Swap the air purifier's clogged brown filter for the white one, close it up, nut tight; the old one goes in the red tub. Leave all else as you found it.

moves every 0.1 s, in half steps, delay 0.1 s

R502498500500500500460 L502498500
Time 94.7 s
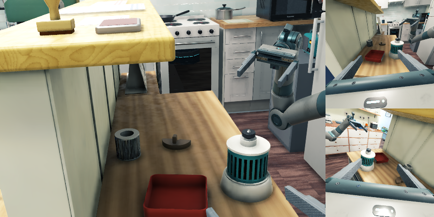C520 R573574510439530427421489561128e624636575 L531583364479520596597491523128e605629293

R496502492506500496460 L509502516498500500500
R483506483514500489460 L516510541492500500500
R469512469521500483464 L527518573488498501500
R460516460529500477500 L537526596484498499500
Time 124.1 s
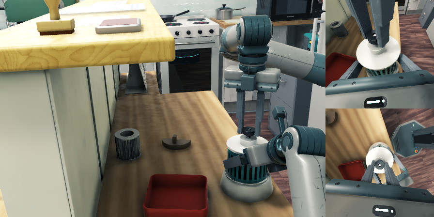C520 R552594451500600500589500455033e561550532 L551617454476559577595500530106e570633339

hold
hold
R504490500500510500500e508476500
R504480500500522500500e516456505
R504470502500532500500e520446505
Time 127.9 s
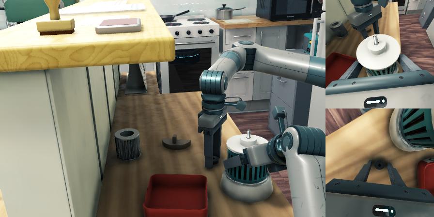C520 R533636485500600500451500413056e575566559 L551616454476559577595499530106e569631340

L504410500
L504394500
L504380500
L502376500
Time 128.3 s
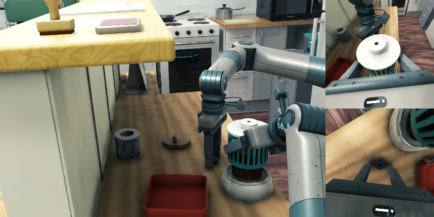C520 R533636485500600500451500413056e575566560 L551600455476559577595500530106e561618344

R502494500 L504384498
R502470498 L503410488
R504444496498502500500 L503438470
R512430489496506498500 L501464436e510488455
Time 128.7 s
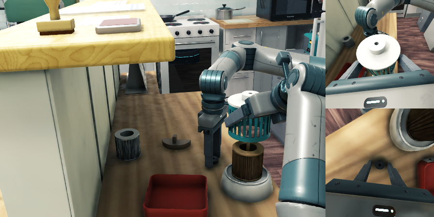C520 R533635485500600500451500413056e575565560 L551584454476559577595500530106e556606346

R521434483492514496540 L501480402
R523450479486524495540 L502490376
R523464477480532493540 L503496362
R521472477476536493518 L503498358
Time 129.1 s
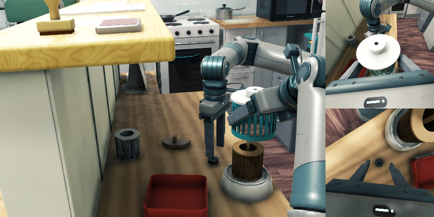C520 R536624483501600496445497416086e576561560 L551579441476559577595500530106e559604336

R523476479476538491500 L501500360
R525476477476538491500 L502500376
R527478477476538491500 L503500398
R527478475476538491500 L503498436
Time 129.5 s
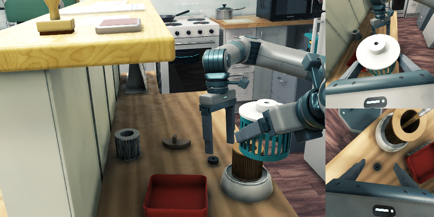C520 R539620480503598481428489431104e580562565 L551579418476558578595500530106e570607315

R525478475474538491500
R527476475474538491500
R525476475474538491500
R527476475476538491500
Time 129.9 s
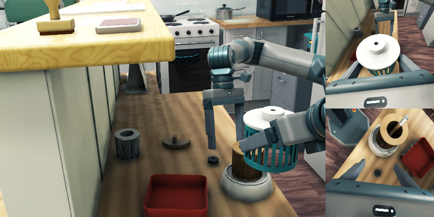C520 R543616475502594467414485451104e585564570 L551579409476559577595499530106e575608309

R525476475476538491500
R525474475474538491500
R525474475474538491500e535506528
R523474475474538491500 Le498506506
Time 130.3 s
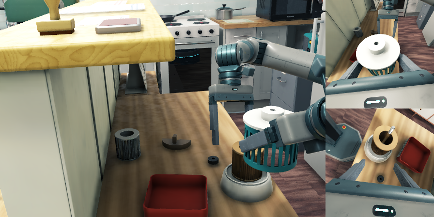C520 R547612470497587452404484477104e592566577 L551579409476559577595499530106e575608309

R523474475476538491500
R523476475476538491500
R523476477474538491500
R523474477474538491500
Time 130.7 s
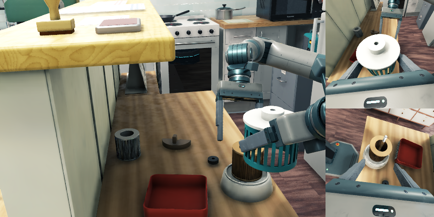C520 R551608466489580441401487502104e598566581 L551579410476559577595499530106e574608310

R523474477474538491500
R523474477476538491500
R521474479476536493500
R519476481478532493500
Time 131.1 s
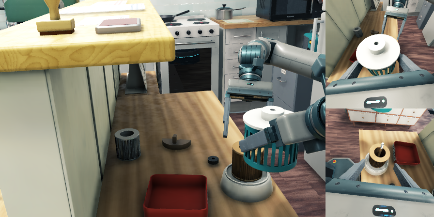C520 R554604463479573434403493523104e603567584 L551579410476559577595499530106e574608310

R517480485482526495500
R512488489488516497500
hold
hold
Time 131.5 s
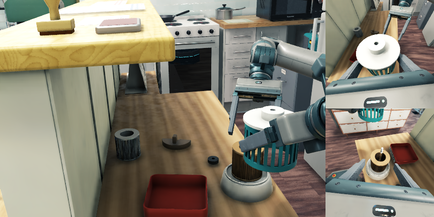C520 R557601460470566431408500539104e606568586 L551579410476559577595499530106e574608310

hold
hold
R493516480
R484534461500500500492e453506472
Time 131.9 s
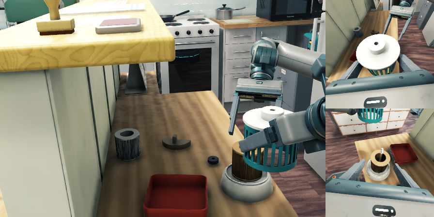C520 R556601460470565430408500540104e606568586 L551579410476559577595499530106e574608310

R477548447e436510459
R477550445e436514457
R480546449e442514461 L502498498
R484540455e448516462
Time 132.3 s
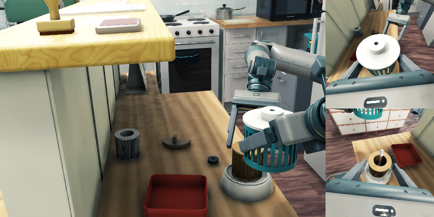C520 R552610451470565430408500539096e595570579 L551579409476559577595499530106e574608310

R491526470e465514472
hold
hold
R502498500500500500483
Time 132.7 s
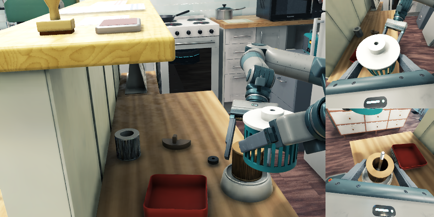C520 R550613447470565430408500540096e591572576 L551579409476559577595499530106e574608310

hold
hold
hold
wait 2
R502482500
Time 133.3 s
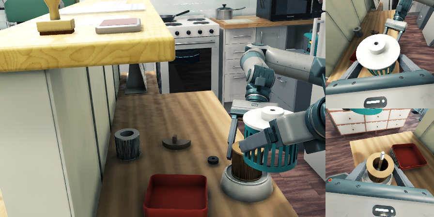C520 R550613447470565431408500540084e591571576 L551579409476559577595499530106e574608310

R502464500
R502438500
R504420498
R502400498
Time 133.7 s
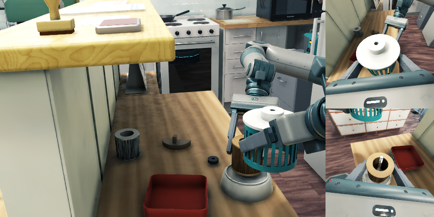C520 R550605447470565431408500540084e591567576 L551579409476559577595499530106e574608310

R502388498e502440492
R502380500e504436490
R502382500e503438488
R504396500
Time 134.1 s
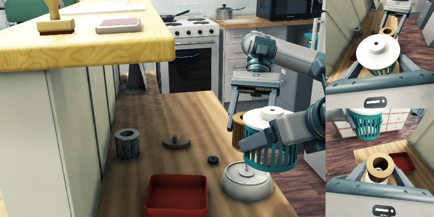C520 R550587447470566431408500540084e592557575 L551579409476559577595499530106e574608310

R504416500
R504448500
hold
R502492500
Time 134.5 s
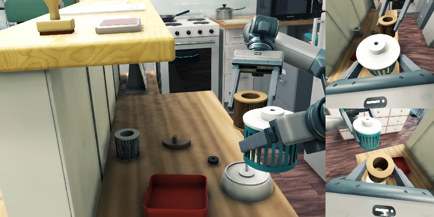C520 R551576447470566431408500540084e592552573 L551579409476559577595499530106e574608310

hold
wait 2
R474500491500506500500
R445504483500510500500
R417512474500514500500
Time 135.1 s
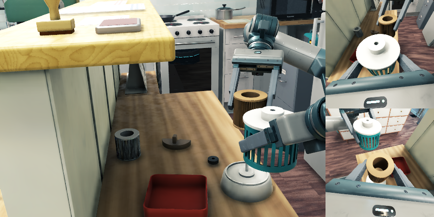C520 R550576447470565431408500540084e592552573 L551579409476559577595499530106e574608310

R406522468500514500500e452500456
R400538469500518502500
R398554469500520502500
R398568469500520502500
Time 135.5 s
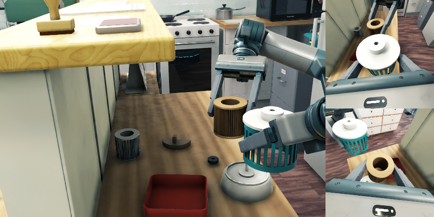C520 R532580442464566434413501548084e582553564 L551579409476559577595499530106e574608310

R396576469500520502500
R399580471500518502500
R400582471500518502500e449540446
R407586472500518502500e453542448
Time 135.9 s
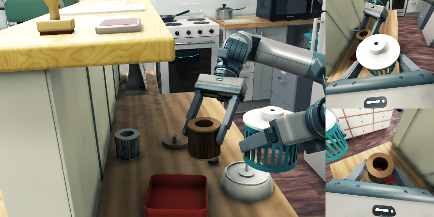C520 R517592437458566438418500557084e575557558 L551579409476559577595499530106e574608310

R417592476500518502500e458548452
R441596483e466558462
R465598490e479562481
R488588497e487558489
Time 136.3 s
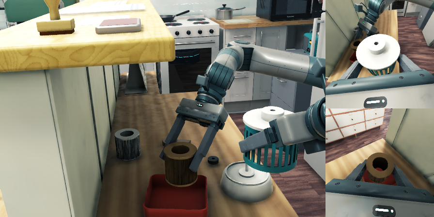C520 R502607433452566442423500564084e568565550 L551579409476559577595499530106e574608310

R498574500e494548496
R502554500e496534496
R502538500500500500520
R502520500
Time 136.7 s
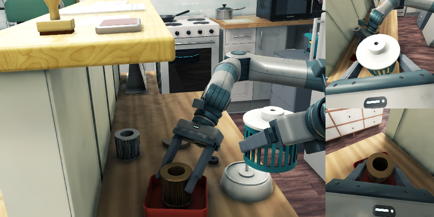C520 R500621432451566443424500565084e566573549 L551579409476559577595499530106e574608310

hold
R504502502
hold
hold
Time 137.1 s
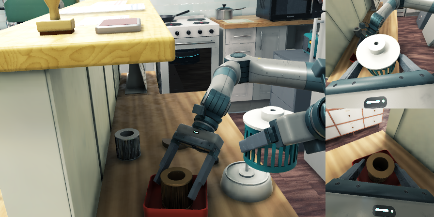C520 R500624432451566443424500565104e566575549 L551579409476559577595499530106e574608310

hold
R510470510
R519442521
R522420533
R516420545
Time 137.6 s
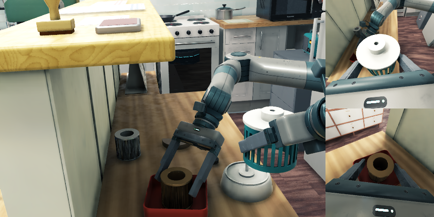C520 R501621433451566443424500565104e567573551 L551579409476559577595499530106e574608310

R497440564500504500500e534468544
R476460587500508500500e541482552
R457482608500510500500e545494556
R446494621500510500500e545506554
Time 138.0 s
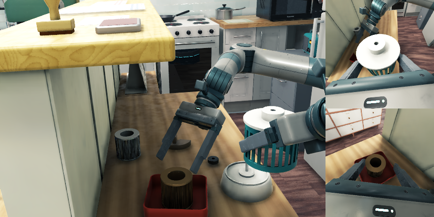C520 R500609445449566444426500567104e575567560 L551579409476559577595499530106e574608310

R440502627498512500500e545514552
R438504629498512502500e540512544
R438504629500512502500e538514540
R438502627500512502500
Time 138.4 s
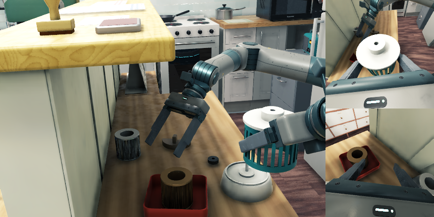C520 R492609464446565446429500571104e581568567 L551579409476559577595499530106e574608310

R440502627500514500500
R440502627500514500500
R438502627500512502500
R440502625500512502500
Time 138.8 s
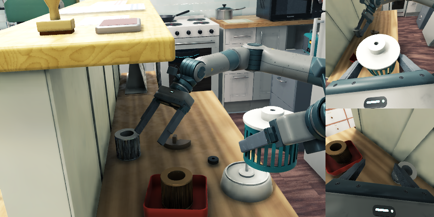C520 R481610486443565450435501576104e587571572 L551579409476559577595499530106e574608310

R447502611500510502500
R458500590500510502500e504504504
R475500555
hold
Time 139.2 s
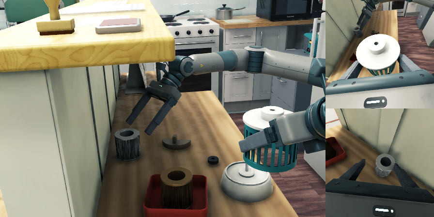C520 R471611507439564453440500580104e589573575 L551579410476559577595499530106e574608310

hold
hold
hold
hold
hold
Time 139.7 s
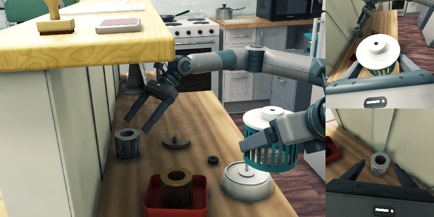C520 R470611509438564454440500580104e589573575 L551579410476559577595499530106e575608310

R502496498
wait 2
R487516489
R473536479500500500492
R461552472
R461554470
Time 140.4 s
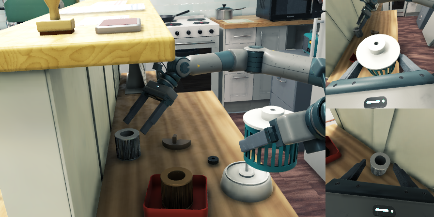C520 R467614507438564454440500580096e586575572 L551579410476559577595500530106e575608310

R465550472
R471542475
R481528483
hold
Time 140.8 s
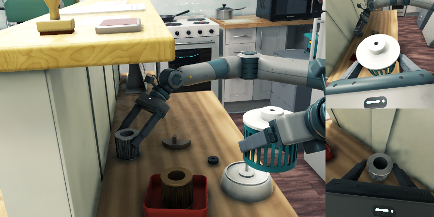C520 R461622503439564454440500580096e581578568 L551579410476559577595499530106e574608310

R498502496
R502498498500500500483
hold
hold
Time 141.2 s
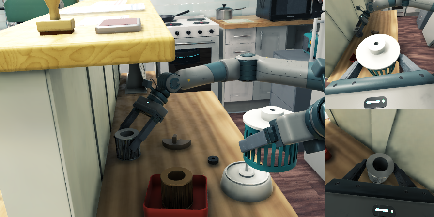C520 R460624502438564454440500580081e580579566 L551579410476559577595500530106e574608310

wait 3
R506468498
R512436493
R529402483500496500500
R555394469500492500500
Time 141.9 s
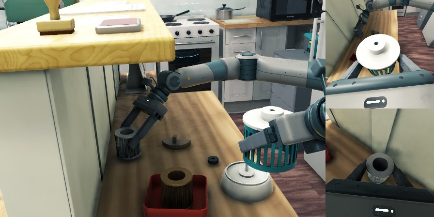C520 R460621501438564454440500580082e580578567 L551579410476559577595499530106e575608310

R580404452500486500500
R599420441500482500500e531462527
R611434433500478500500e529470525
R615442430500478500500e531472525
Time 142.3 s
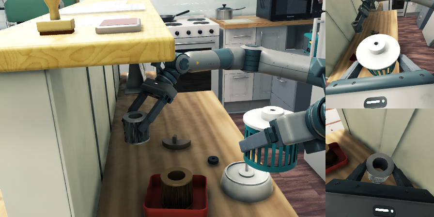C520 R473603493442564450435500576082e586569572 L551579409476559577595499530106e574608310

R619446428500476498500e527480521
R619448430500478498500e525476517
R619446428500476498500
R619446428500478500500
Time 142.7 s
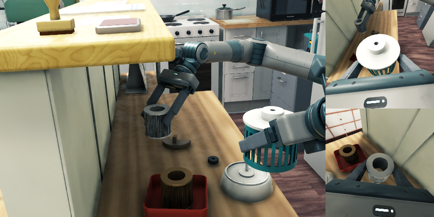C520 R490595483448564444427500568082e590565575 L551579410476559577595499530106e574608310

R619446428500478500500
R619446430500478500500
R619448430500478498500
R619446430498476498500e504470496
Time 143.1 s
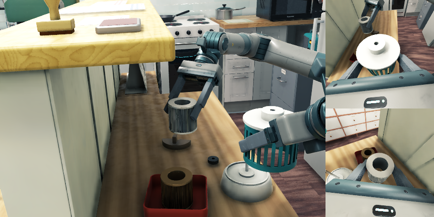C520 R512586470456564438418499557082e594560577 L551579410476559577595499530106e574608310

R619450428498476498500
R621452428498476500500
R623462428500480500500
R621474430500484500500
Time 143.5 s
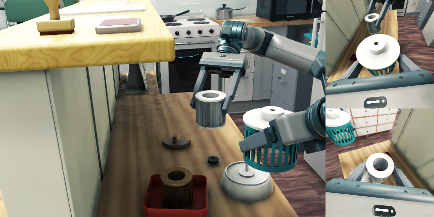C520 R531577458464564432411500546082e594555576 L551579409476559577595499530106e574608310

R607486437500488500500
R588494448e491474484
R557498467
R529498485
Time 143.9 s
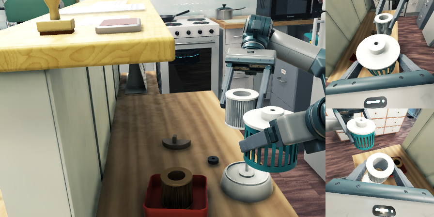C520 R548575448468564430409499541082e593550574 L551579409476559577595499530106e574608310

R510498496500498498500
hold
R502498500
hold
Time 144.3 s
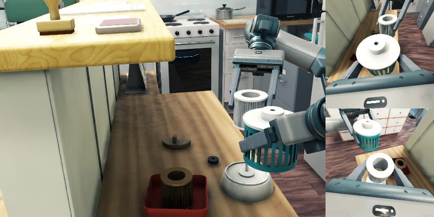C520 R550575447470564430408500540082e593550574 L551579409476559577595499530106e574608310

R504512500
R502536500
R502570500
R502596502
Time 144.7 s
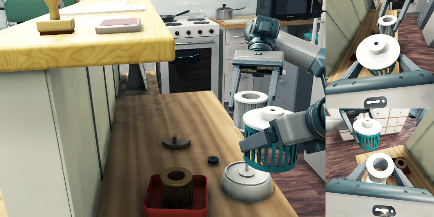C520 R550579447470565430408500540082e593553574 L551579409476559577595499530106e574608310

R502612502e497556512
R502620502e497560512
R504612502e494560506
R504598500e492554502
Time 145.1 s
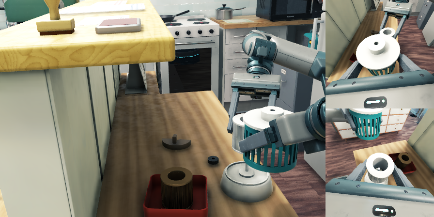C520 R550595447470564430408500540082e592560576 L551579409476559577595499530106e574608310

R504574500e494544502
R504552500e496528500
R502534500
R502524500
